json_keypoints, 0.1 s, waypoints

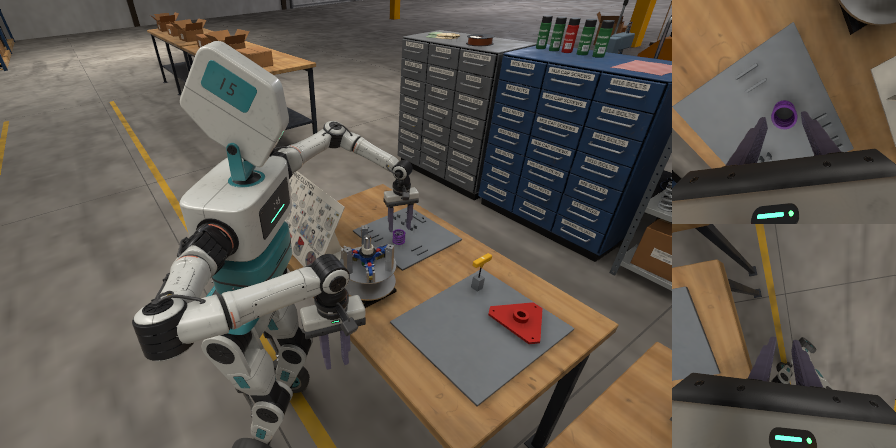R 399 -328 1028, 0 0 -100, -86 -50 0, 30. L 451 471 863, 0 0 -100, -90 -43 0, 64. Base. Camera 579 -878 1789, -24 80 -56, 97 25 -5
{"right": {"points": [398.6, -328.2, 1148.2, 420.5, -315.6, 1028.3, 377.4, -340.8, 1028.1]}, "left": {"points": [450.4, 470.8, 983.3, 412.9, 453.0, 863.2, 488.3, 489.4, 863.4]}, "base": [0.0, 0.0, 0.000]}

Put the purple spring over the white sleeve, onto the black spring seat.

{"right": {"points": [397.2, -329.0, 1148.3, 420.7, -315.8, 1028.8, 377.5, -340.7, 1027.9]}, "left": {"points": [449.4, 471.8, 954.8, 411.9, 453.4, 834.8, 487.3, 489.7, 834.9]}}
